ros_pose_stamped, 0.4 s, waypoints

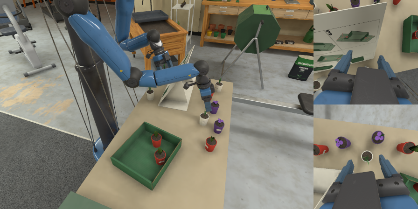R 608 14 950, 26 9 -96, 31 -95 -1, 78. L 342 139 1020, 43 -16 -89, -34 -94 0, 78. Base. Camera 621 -751 1573, -28 70 -65, 94 35 -3
right_pose: {position: {x: 0.6080, y: 0.0139, z: 0.9503}, orientation: {x: -0.978, y: -0.153, z: -0.137, w: 0.024}}
right_gripper: {position: 0.0784}
left_pose: {position: {x: 0.3423, y: 0.1394, z: 1.0198}, orientation: {x: 0.956, y: -0.170, z: 0.234, w: 0.041}}
left_gripper: {position: 0.0785}
base: {forward: 0.0000, left: 0.0000, turn_left: 0.000}

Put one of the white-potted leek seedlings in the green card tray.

right_pose: {position: {x: 0.6099, y: 0.0139, z: 0.8631}, orientation: {x: -0.978, y: -0.153, z: -0.137, w: 0.022}}
left_pose: {position: {x: 0.3425, y: 0.1395, z: 1.0198}, orientation: {x: 0.956, y: -0.170, z: 0.234, w: 0.041}}
base: {forward: 0.0001, left: 0.0001, turn_left: 0.000}
